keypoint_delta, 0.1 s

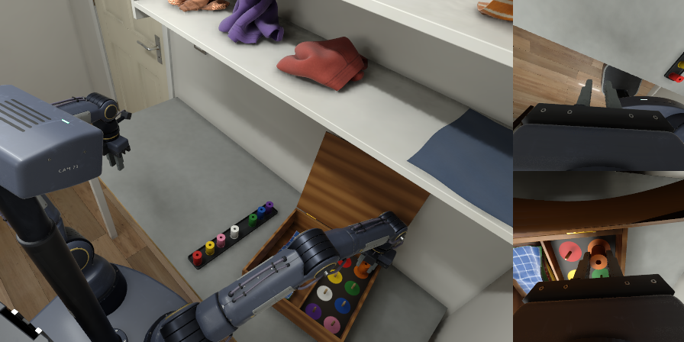R 459 957 553, 0 100 0, 81 0 -59, 28. L -382 793 782, 0 100 0, 88 0 -48, 23. Base. Camera 1835, 7 70 71, 99 -10 0

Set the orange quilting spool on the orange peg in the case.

R501506500503500497496500502 B500500500
